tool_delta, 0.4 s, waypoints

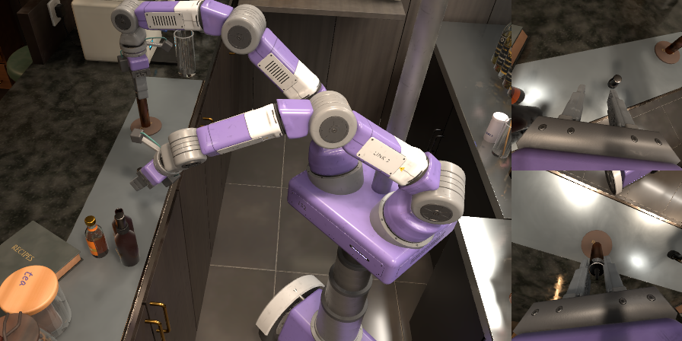R -309 762 1138, 0 100 -1, 42 -1 -91, 27. L -255 808 829, -57 74 35, 53 0 85, 42. Camera 890, 2 68 73, 100 -2 0

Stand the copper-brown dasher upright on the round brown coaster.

R501500504501501501517 L501500501
